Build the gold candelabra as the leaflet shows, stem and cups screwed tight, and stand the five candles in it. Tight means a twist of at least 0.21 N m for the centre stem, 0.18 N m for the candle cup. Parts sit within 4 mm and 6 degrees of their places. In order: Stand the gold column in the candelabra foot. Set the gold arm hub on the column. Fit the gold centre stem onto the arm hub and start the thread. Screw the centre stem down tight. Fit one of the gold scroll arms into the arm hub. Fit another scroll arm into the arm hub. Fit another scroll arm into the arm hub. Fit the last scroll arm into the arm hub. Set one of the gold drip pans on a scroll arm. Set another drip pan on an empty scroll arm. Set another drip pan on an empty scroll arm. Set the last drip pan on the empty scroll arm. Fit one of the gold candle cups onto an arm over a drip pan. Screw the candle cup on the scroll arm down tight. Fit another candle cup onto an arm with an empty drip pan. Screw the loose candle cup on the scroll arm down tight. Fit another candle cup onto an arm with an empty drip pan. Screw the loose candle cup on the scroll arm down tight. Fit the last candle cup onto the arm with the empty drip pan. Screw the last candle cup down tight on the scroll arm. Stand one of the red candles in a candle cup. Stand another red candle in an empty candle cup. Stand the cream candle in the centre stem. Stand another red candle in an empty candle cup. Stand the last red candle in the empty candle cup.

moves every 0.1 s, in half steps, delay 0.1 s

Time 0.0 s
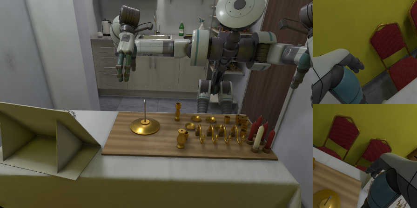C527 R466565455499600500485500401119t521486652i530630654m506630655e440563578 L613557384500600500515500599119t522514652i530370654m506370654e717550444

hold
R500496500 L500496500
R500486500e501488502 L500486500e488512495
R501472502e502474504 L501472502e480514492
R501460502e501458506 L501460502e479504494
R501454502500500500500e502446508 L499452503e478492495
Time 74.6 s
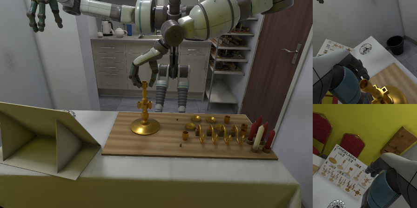C527 R379519475499600500485500401119t521486652i530630654m506630655e354498607 L484577454501600500600499504031t521468653i533416654m509416654e614484470

L501498504498452502500e490442515
L502500502500454502500e499482506
L502504502500452500500e500500500
L500502500498446500500
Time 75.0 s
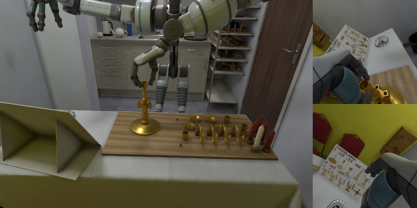C527 R379519475499600500485500401119t521486652i530630654m506630655e354498607 L484577454500600501593499537031t521468653i533416654m509416654e613477472

L498500502498440500500
L497498504498438500500
L497500504498428500500e466512485
L498500502498414500500e436500483
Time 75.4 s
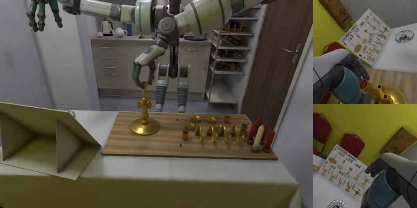C527 R379519475499600500485500401119t521486652i530630654m506630655e354497607 L484577455500600501563500578031t521468653i533416654m509416654e610480470

L496500501498400500500
L494498501498392498500e386492479
L496502501499388496500e371496481
L496500501499386496500e369496487
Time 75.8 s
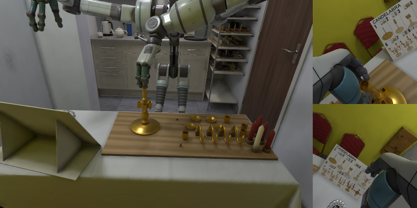C527 R379519475499600500485500401119t521486652i530630654m506630655e354497607 L483577454498600501503499600031t521468653i533416654m509416654e591480466

L498502502499384496500
L496500501499384496500e386522492
L498502502499402494500
L498500502501444494500
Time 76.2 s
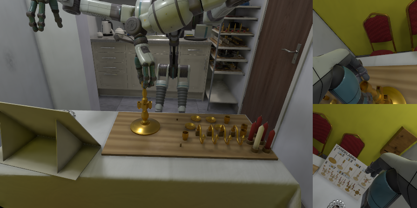C527 R379519475499600500485500401119t521486652i530630654m506630655e354497607 L483577454499600499429500570031t521468653i533416654m509416654e571484464

L500500502501480496500
hold
hold
hold
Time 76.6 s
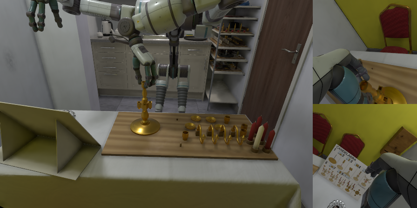C527 R379519475499600500485500401119t521486652i530630654m506630655e354498607 L483577455500600499426500568031t521468653i533416654m509416654e568485464

hold
L500502500500502498500t500499500i500502500m500502500
L500500500500506500500t500496500i500504500m500504500
L502500500500512500500m500504500
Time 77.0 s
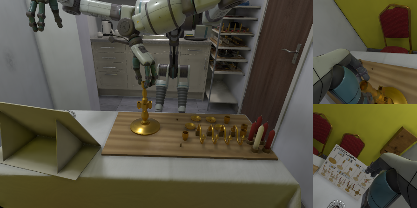C527 R379519475499600500485500401119t521486652i530630654m506630655e354498607 L483577455500600499428501570026t521465653i533419654m509419654e568485464

L502500500500520500500i500504500m500504500
L502500500500542500500t500497500i500504500m500504500e528482504
L500500500500566500500t500502500i500504500m500504500
L502500500502590500500t500497499i500502499m500501499e582476506
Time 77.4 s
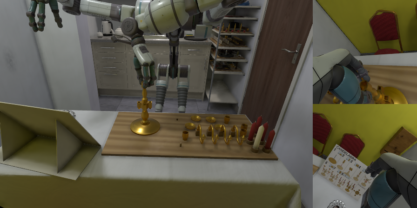C527 R379519475499600500485500401119t521486652i530630654m506630655e354498607 L483577454501600499449501586022t521464653i534422655m509423654e574482465

L504500503502606500500t501486497i499506498m500505498
L504498503502612502500t502476493i498511496m500509496e622490512
L504500501500614502500t502475492i498512496m499511495e623500516
L504498501502610502500t502476492i498514496m499513495
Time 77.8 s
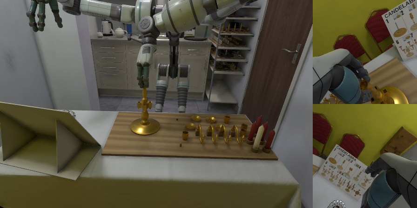C527 R379519475500600500485500401119t521486652i530630654m506630655e354498607 L483577455502600499530500595017t522461652i533423654m508423654e594479467

L504500499502606502500e608506522
L504500499501594504500
L504500499501580504500e556488520
L502500498504572503500e528472518
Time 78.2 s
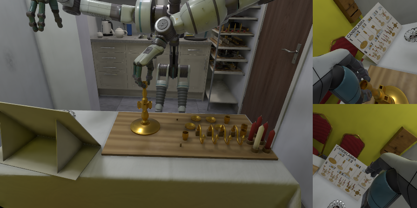C527 R379519475499600500485500401119t521486652i530630654m506630655e354498607 L484577454501600499576500565017t522460652i534423654m508424654e610479470

L502500498502564500500
L502500498502558500500
L503500496502552500500
L501500496502550500500e522552489
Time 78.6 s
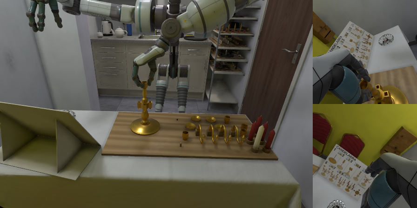C527 R379519475499600500485500401119t521486652i530630654m506630655e354498607 L483577454501600499597500524017t522460653i534423654m508424654e612475472

L500500498502550500500e535604479
L500500498502554500500e536634477
L501500496502560500500
L500502498502564500500
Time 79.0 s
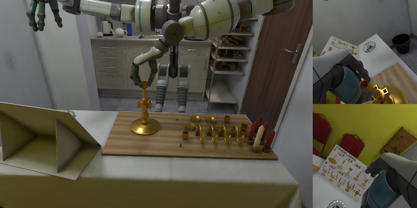C527 R379519475499600500485500401119t521486652i530630654m506630655e354498607 L484577454500600499600500491017t522460653i534423655m508424654e617497468

L498500498502572498500
L498502498502582498500
L498502498503592496500t500476491e429556476
L498502498501602496500e405536474
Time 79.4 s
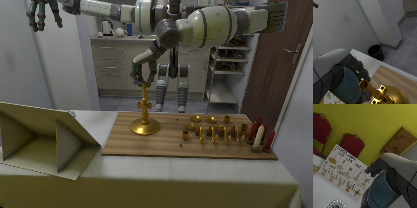C527 R379519475499600500485500401119t521486652i530630654m506630655e354497607 L483577454499600499580500440017t522460652i534423655m508424654e609512464

L496502497501610496500
L496502499501612496500e378514478
L496502499501614496500e373490484
L496502499499614496500e378474490
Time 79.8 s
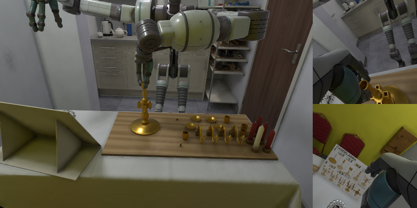C527 R379519475499600500485500401119t521486652i530630654m506630655e354497607 L483577454498600500516500401016t521460652i534423654m508424654e588515460

L496500499499614494500e385474497
L496500501497614493500e396466503
L498500502497614495500e410444507
L498500502496614497500e426426511
